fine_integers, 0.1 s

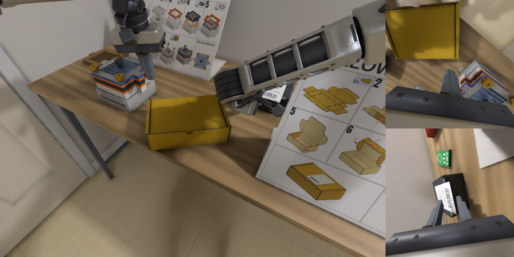R 547 -228 85, 55 -65 -52, -46 28 -84, 32. L 573 94 143, 4 -10 -99, 18 98 -9, 0. Base. Head -2 47. Camera 120 -4 407, 68 -3 -73, -4 -100 0
54722,-22843,8526,-10665,22957,-13719,3207,57255,9422,14292,2743,30736,-1512,0,0,0,0,-404,8204

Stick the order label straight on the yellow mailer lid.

55483,-23673,8517,-10574,22878,-13762,3207,57236,9461,14323,2740,30731,-1518,0,18,13,3,-403,8196
